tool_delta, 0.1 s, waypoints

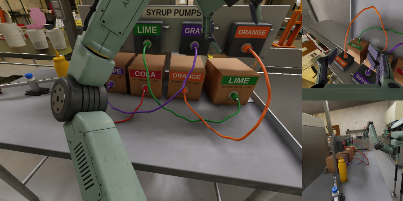R 201 56 369, 65 71 27, -75 65 12, 85. Camera 429, 0 57 82, 100 0 0

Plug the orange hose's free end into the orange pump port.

done
